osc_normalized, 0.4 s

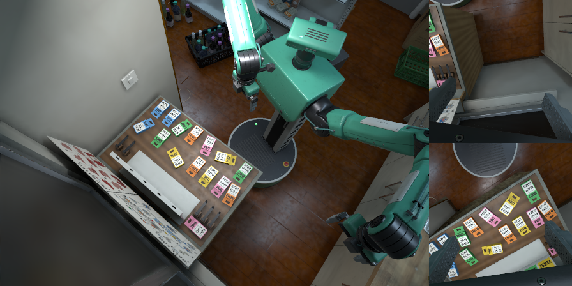R 349 13 548, -4 5 -100, 6 100 4, 110. L 411 596 642, 3 -1 -100, 1 100 -1, 110. Base. Camera 745 407 1441, -20 -30 -93, -85 53 1

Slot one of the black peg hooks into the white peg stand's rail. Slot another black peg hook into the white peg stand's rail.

[0.083, 0.022, -0.083, 0.202, 0.236, -0.304, -1.00, 0.095, -0.036, -0.116, -0.036, -0.107, -0.048, -1.00, 0.000, 0.000, 0.000]
